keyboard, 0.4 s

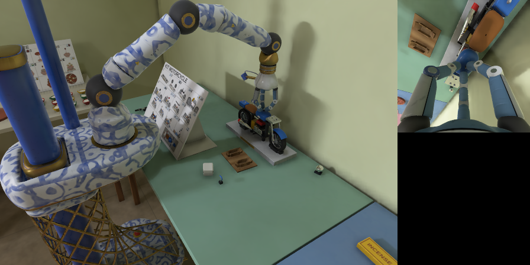R 246 501 950, 0 100 0, 88 0 47, 14, tips 0 -15 147, 13 7 146, -13 7 146. Base. Camera 674, -2 54 84, 100 3 0

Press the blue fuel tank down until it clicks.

> a1 f4 s1
